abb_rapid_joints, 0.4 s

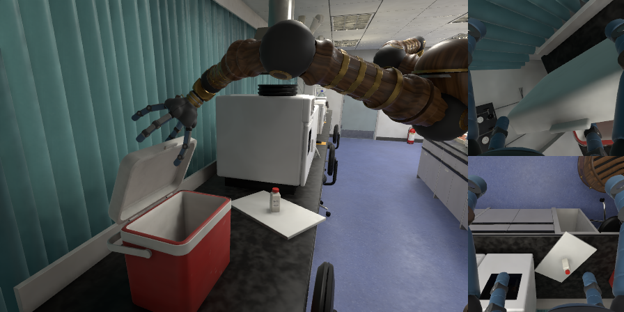R joints -42 110 71 109 64 100 17, 573 -365 630, 0 0 -100, 0 100 0, 195, tips 0 -110 179, 109 0 179, 0 109 179, -109 0 179. L joints 85 110 -99 93 -117 73 -23, 641 860 550, 24 68 -70, 81 -53 -24, 195, tips 0 109 179, 110 0 178, 0 -109 179, -110 0 179. Torso joints 481. Camera -305 993 737, 88 -40 -26, -42 -91 0
T_ROB_R: MoveAbsJ [-41.9,110.1,71.1,109.4,64.5,100.0,16.8], vmax, fine, tool0;
T_ROB_R: g_MoveTo 195.4;
T_ROB_R: Set_thumb [0.0,-109.6,178.9];
T_ROB_R: Set_index [109.4,0.0,179.0];
T_ROB_R: Set_middle [0.0,109.4,179.0];
T_ROB_R: Set_ring [-109.4,0.0,179.0];
T_ROB_L: MoveAbsJ [85.0,109.6,-98.7,92.6,-117.0,73.1,-23.3], vmax, fine, tool0;
T_ROB_L: g_MoveTo 195.4;
T_ROB_L: Set_thumb [0.0,109.4,178.8];
T_ROB_L: Set_index [110.0,0.2,178.4];
T_ROB_L: Set_middle [0.2,-109.5,178.6];
T_ROB_L: Set_ring [-109.6,0.1,178.8];
Set_torso [481.0];

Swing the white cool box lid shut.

T_ROB_R: MoveAbsJ [-41.8,110.1,71.1,109.5,64.5,99.9,16.7], vmax, fine, tool0;
T_ROB_L: MoveAbsJ [92.5,109.5,-98.5,110.4,-125.0,76.4,-8.9], vmax, fine, tool0;
T_ROB_L: Set_thumb [0.0,109.3,178.8];
T_ROB_L: Set_middle [0.2,-109.4,178.7];
T_ROB_L: Set_ring [-109.6,0.1,178.5];
